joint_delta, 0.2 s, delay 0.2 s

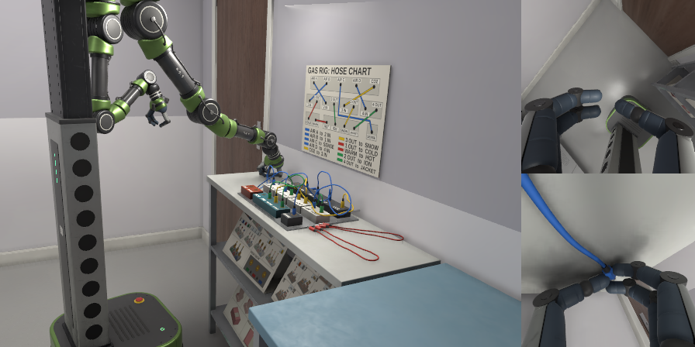R joints -3 31 42 2 -38 -117, 717 -101 855, 18 60 -78, -69 64 33, 0, tips 0 -7 127, 12 13 131, -12 3 128. L joints 26 -14 141 27 -110 100, 358 341 1058, 11 33 -94, 48 -84 -24, 16, tips 0 17 130, 12 -16 131, -12 -16 130. Torso joints 743. Base. Camera -448 -1573 1334, 59 77 -24, 80 -60 3

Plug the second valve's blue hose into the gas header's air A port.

R499486539499475502500t500506497i500489495m500498499 L500500501500500500501t500500500i500501500m500501500 B500500500
